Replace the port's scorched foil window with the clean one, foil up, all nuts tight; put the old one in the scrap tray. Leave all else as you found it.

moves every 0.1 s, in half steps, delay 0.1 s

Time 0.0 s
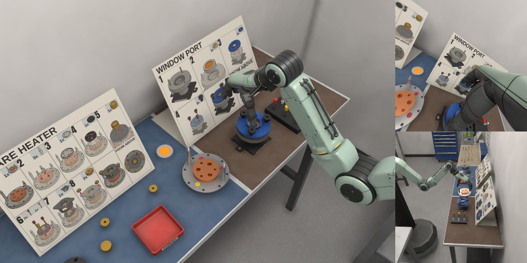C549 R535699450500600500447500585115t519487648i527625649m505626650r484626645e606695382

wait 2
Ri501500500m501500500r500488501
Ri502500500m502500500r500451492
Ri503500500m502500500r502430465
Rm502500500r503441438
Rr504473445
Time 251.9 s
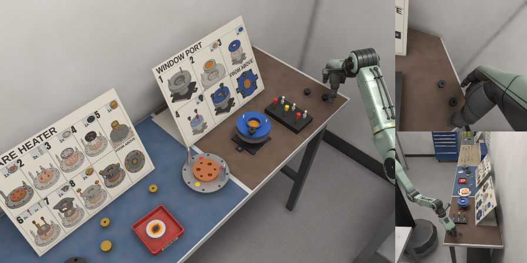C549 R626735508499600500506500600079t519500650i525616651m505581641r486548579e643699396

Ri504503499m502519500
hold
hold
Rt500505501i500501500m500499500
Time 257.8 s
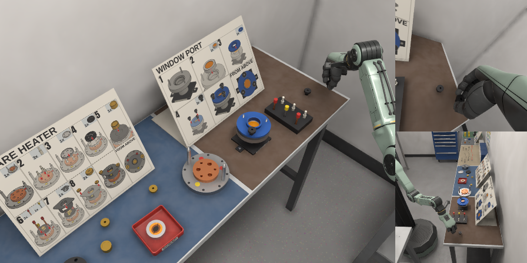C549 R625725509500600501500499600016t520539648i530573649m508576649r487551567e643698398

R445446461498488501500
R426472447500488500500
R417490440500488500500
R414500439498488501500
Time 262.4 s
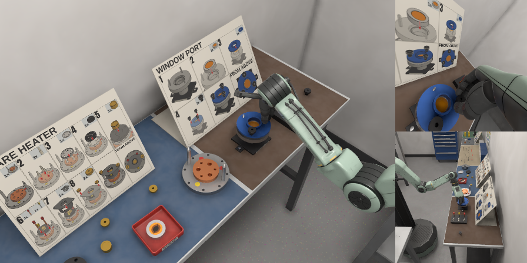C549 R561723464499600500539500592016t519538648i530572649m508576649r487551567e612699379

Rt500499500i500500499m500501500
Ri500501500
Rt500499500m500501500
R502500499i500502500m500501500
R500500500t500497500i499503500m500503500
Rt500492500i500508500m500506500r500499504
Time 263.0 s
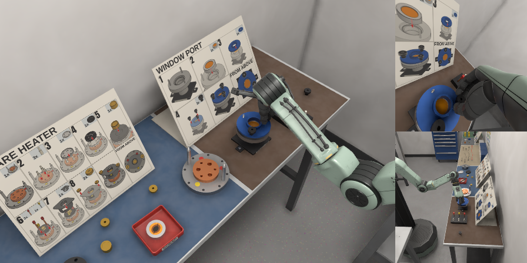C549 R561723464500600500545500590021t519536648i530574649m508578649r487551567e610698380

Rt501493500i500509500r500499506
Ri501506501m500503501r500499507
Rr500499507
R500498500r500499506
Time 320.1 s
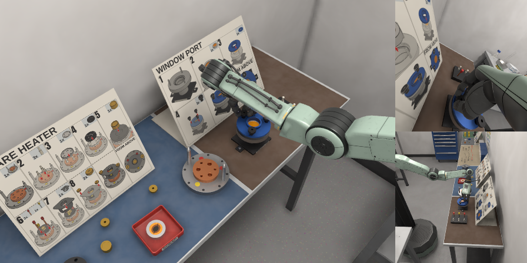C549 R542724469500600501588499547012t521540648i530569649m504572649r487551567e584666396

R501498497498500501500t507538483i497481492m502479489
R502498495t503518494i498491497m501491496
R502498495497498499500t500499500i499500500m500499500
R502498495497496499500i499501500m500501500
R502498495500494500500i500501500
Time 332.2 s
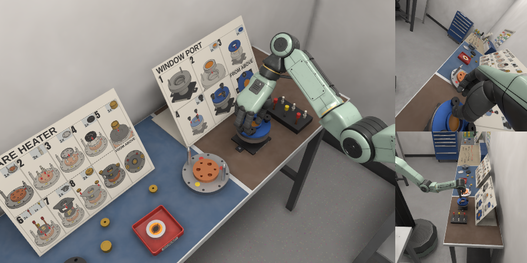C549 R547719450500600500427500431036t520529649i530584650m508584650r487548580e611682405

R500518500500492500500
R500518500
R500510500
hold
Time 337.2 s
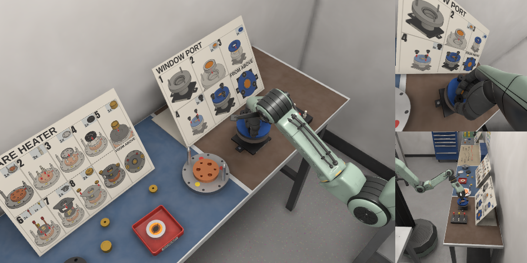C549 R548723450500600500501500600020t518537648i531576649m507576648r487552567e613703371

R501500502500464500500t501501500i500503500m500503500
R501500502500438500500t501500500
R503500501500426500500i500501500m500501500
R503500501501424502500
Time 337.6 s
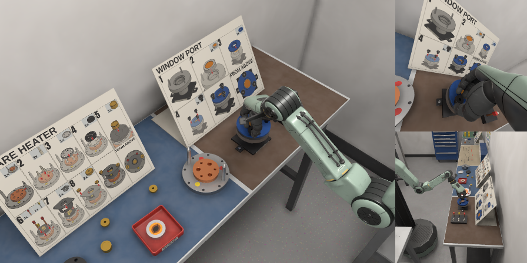C549 R548723450501600500474500597024t519535648i531578649m507579648r487552567e617704371

R501498502501424502500
R500500500498424501500t499501499
R498500501498422501500
R499500503499422503500t499502499
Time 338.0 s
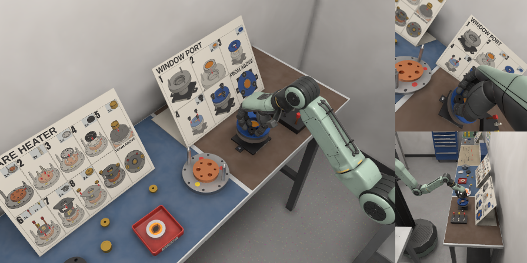C549 R548723450501600500426501567024t519535647i531579649m507579648r487552567e623705375

R501498502499422503500
R500498500498420501500
R500498500498418501500
R500498500498416501500
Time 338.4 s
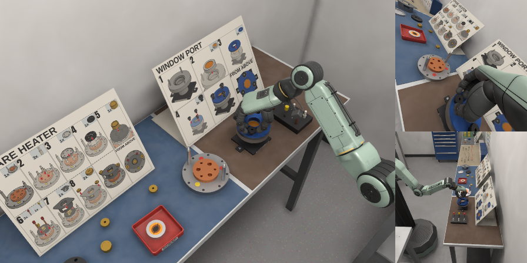C549 R548723450501600501401501514024t518535647i531579649m507579648r487552567e622700385

R498500501498414501500
R499500503498432501500t501496502i500503501m501502502r500497512
R500500500498468501500t501495502
hold
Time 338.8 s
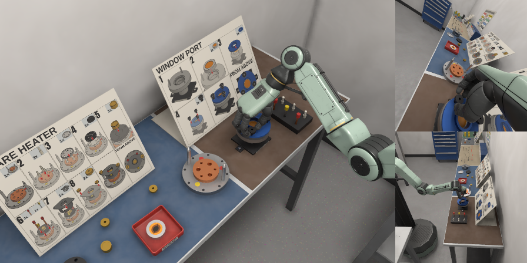C549 R548724450500600501410500457025t518535647i531579649m508579649r487550570e617690398

R501502497t501496501
Rt501502500i500497500m500496499r500500501
R501502502500502500500t501507500i500494500m500492499
R500500500500504500500t500511500i500491500m500490500
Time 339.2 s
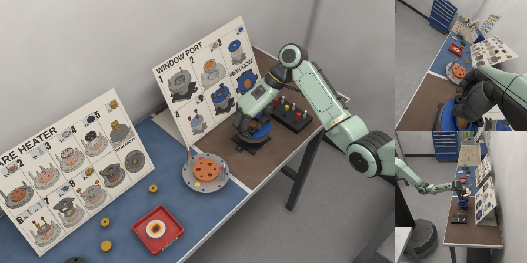C549 R548724450500600500411500454030t519531649i531581650m508580650r487549579e616690399

R500500500500506500500t500510500i500490500m500496500
Rt500499500i500498500m500501500
R500500500500504500500t502517494i498494497m499492496r500500498
R500500500500514500500t504533486i497486494m499483492r500500496
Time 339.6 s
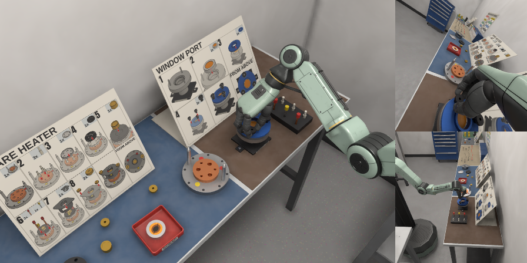C549 R548724450500600500410500457019t519536650i532574651m508575650r487548580e617690398

R500500500500532500500t504534486
R497498499500546500500t505534486i497484494m499484493r500500496
R497498499500556500500t507537483i496482493m498482491r500500497
R497498499500560500500t509541480i496480492m498480490r500500497
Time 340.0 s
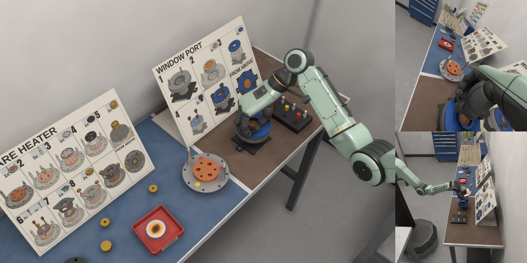C549 R548724450500600500403500477015t517539648i532574649m508573649r487549575e619695394

R498498501503560501500t510543479i496480492m499479490r500501497
R496498500503556501500t512542479i496479491r500501497
R496498500502556499500m501482491r500501497
R496498502500554500500
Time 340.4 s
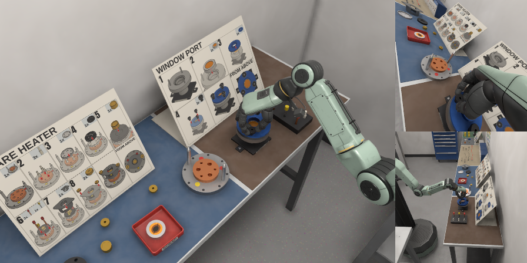C549 R548724450500600500402500521012t514541647i532573649m506571648r487549571e623701384

R496498502500550500500t515541479r500501497
R496498500502536499500
R496498500502518499500
Rt516542479r500501499
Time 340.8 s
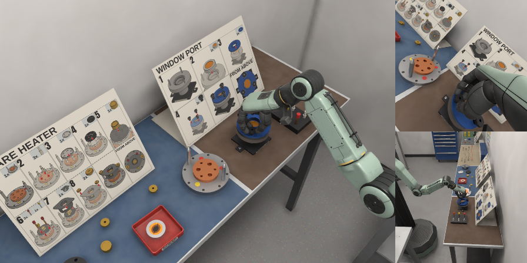C549 R548724450500600499414500551011t513541647i533572649m507571649r487550568e624704377

R496498502
hold
R498500501t518542478i494479491m499481490
hold
R498500501
hold
R500500500500500500500t520543478
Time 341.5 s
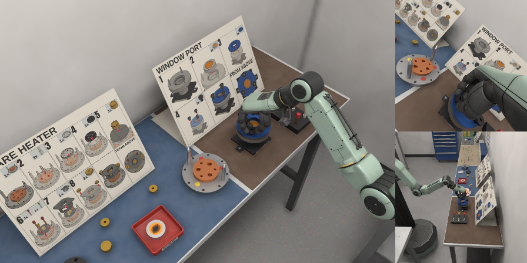C549 R548724450500600500416500554012t513541647i532572649m506571649r487551567e624705377

hold
hold
hold
hold
R498500501500500500500t511523492i497488496m500490496
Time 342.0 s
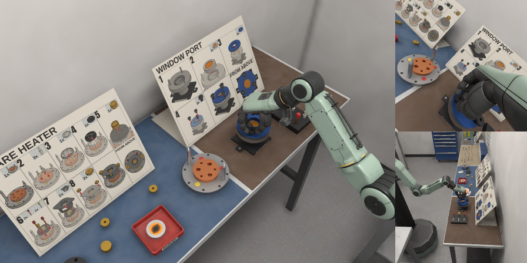C549 R548724450499600500415500553012t514541647i532572649m506571649r487551567e624705377

R497498503502498499500t499500500i500499500m500499500
R497498503501498497500t500499500i500501500m500501500
R497498503499496498500
R499498503500494500500t502501500i500501500m500502500
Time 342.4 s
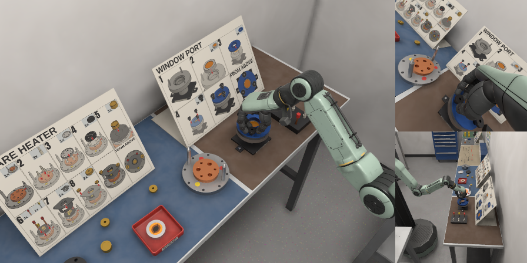C549 R548724450500600500414500551016t512537648i532573649m506572649r487551567e624704378

R500498500501494502500t501501499i500501500m500502500
R500500500500494500500t502498499i500505500m500506500r500500501
R500500500500488500500t505494500i499510500m501510501r500498506
R500500500500462500500t507493501i499508501r500497508
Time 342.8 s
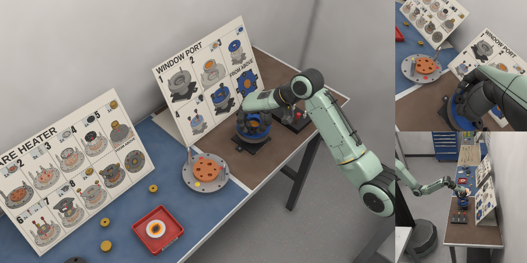C549 R548724450500600500411500546022t514536647i532577649m506576649r487551568e624704379

R500500500500436500500t505496501i499503501m501503501r500497508
R501500502500422500500t502500500r500499506
R501500502500416500500t500501501i500497500r500500504
R500498500498414501500i500498500
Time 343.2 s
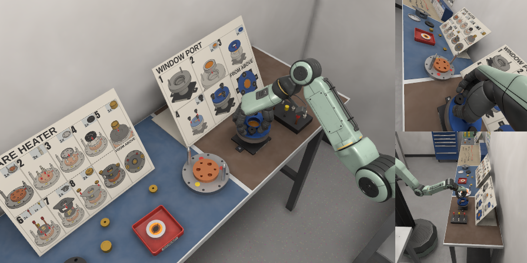C549 R548724450500600501400500500032t519531648i531582650m508581650r487548577e622700386

R500498500498420501500i500498500m501499500r500500502
R500498500500450500500t500503500i500495500m501495500
Rt500507500i500492500m500492500
R502500499499502498500t500510500i500494500m500490500
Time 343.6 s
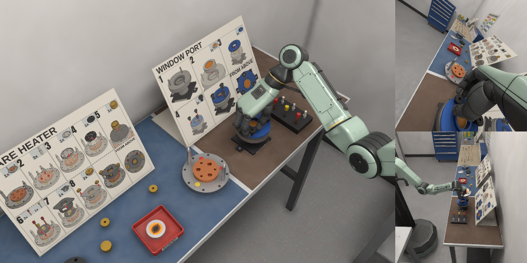C549 R548724450500600501411500455026t519532649i531578650m508578650r487548580e617690398

R502500499497506499500t500506500i500494500m500495500
R500500500498506501500t501507498i499495499m500497499
R500502500500506500500t503524491i498487495m499489494r500501497
R500500500500520500500t505540482i496480492m499481490r500500496
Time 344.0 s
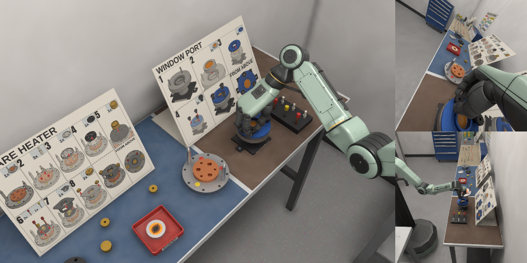C549 R548724450500600500409500458018t519536649i531574651m508573650r487548580e617690398

R500500500500538500500t506546478i496476490m498479489
R500498500500552500500t506545478m498478489r500500497
R500498500502558499500t508545478r500500497
R497498499503558501500i493476490m502483492r500500497
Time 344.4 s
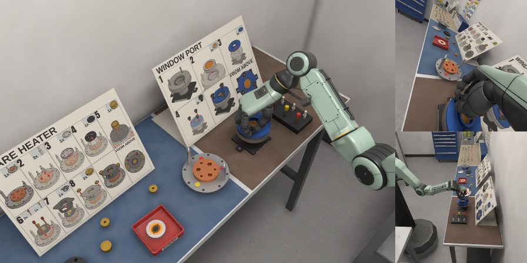C549 R548724450500600499401500488010t516541648i534572650m504568648r487549575e620695393

R495498498503558501500t511542479i492476489m503485492r500500497
R495498498500556500500t512540480m503488493r500501497
R497498497500554500500t513537483i494477491m502489494r500501497
R498498496502552499500t514536484i497478491m501491495r500501497
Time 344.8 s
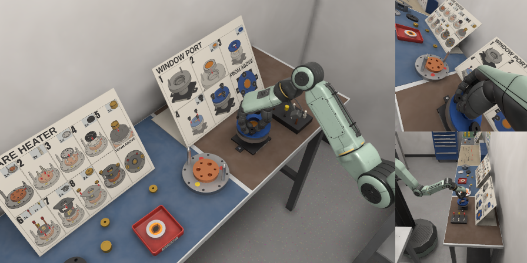C549 R548724451500600499405500530010t512541647i530574650m507567647r487549571e623702383

R498498495502546499500t515534485i497476491m500491496r500501497
R497498493500528500500t515532486i497477491m499492496
Rt516531487m499494497r500502499
Rt517529488m499496498
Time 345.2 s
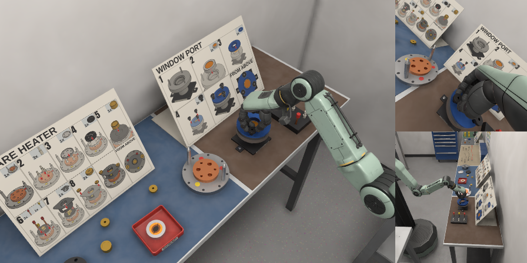C549 R549724451499600500417499555007t512543647i530574650m508564646r487550568e624705377

hold
R499498498500500500500m500497499
Rt518529488
hold
hold
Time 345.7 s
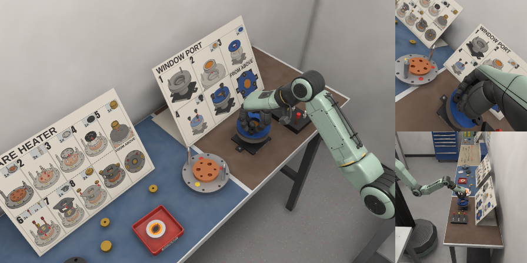C549 R549724451499600500417499555007t513543647i530574650m507563646r487552568e624705377

R499500498500500500500
Rt519530488m500499500
hold
hold
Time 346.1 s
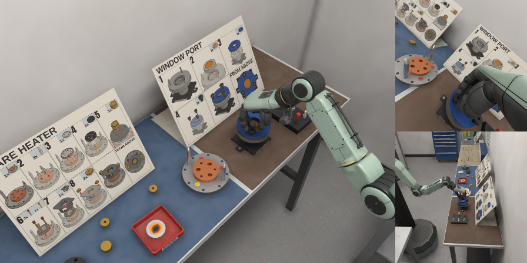C549 R549724452498600500417499555007t513543647i530575651m508563646r487552568e624705377

hold
R495498493499496498500t510515496i499487496
R491498491500494496500t499500500i500499500
R491498491501494497500t500499500i499500500m500501500
R494498492499492498500i499501500
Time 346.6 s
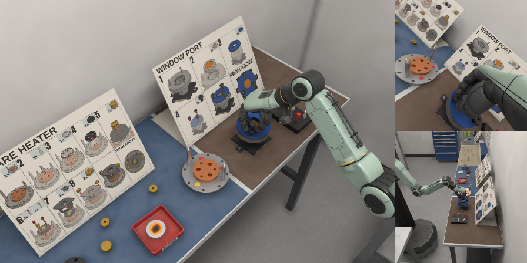C549 R549724452499600500416499554008t514542647i530575651m508563647r487552568e624704378

R497500493499492498500t502501499m500502500
R497500493500492500500t502500499i500501499m500503500
R497500493498492501500t503496500i500505500m500507501r500500501
R495498493498486501500t506491501i500508499m501516502r500498505
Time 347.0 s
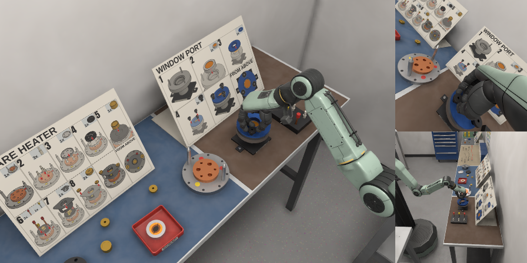C549 R549724451500600501413500550012t512540647i530577651m507564646r487552568e624704378

R495498493500460500500t507490501i501507499m501520503r500497508
R498502496501434497500t505494501i501501499m501517502r500497508
R501500502500420500500t502499501i501498500m500504502r500499506
R502500504498416501500i500497501m500497501r500500504
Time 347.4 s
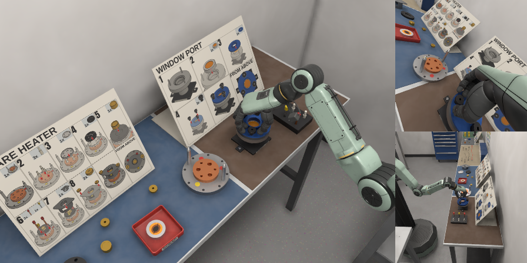C549 R548724450500600501405500530033t519531648i530584650m508581649r487549574e623702383

R501500502498416501500t500502500i500498500
R500498500498418501500t500502500i500499500m500499500
R500498500500448500500t500505500i500496500m500497500r500500501
Rt500508500i500493500m500494500
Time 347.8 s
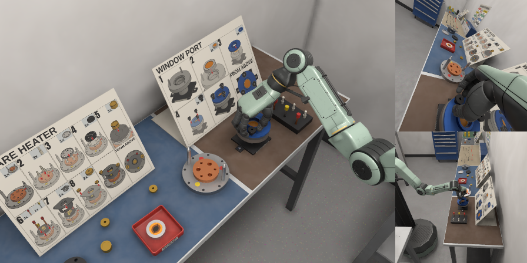C549 R548724450500600500408500462031t520531649i531581650m508581650r487549579e617692397

R502498499499502498500t500510500i500490500m500491500
Rt500499500i500494500m500495500
R500500500498504501500i500499500m500494500
R500500500500506500500t502517495i499491497m500493497r500500498
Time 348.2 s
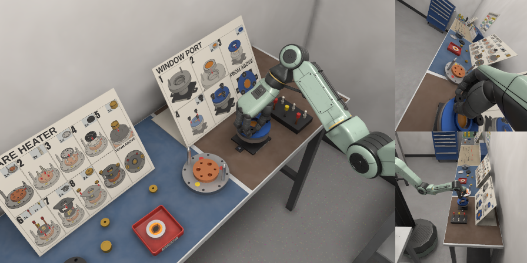C549 R548724450500600500410500456019t519536649i531575651m508575650r487549580e617690398

R500500500500522500500t504535487i497483493m499486492r500500496
R500500500500538500500t504540484i497480492m499483491
R500498500500550500500t504536485i497482493m499485492r500500496
R500498500500560500500t506537484i497482493m499484492r500500497
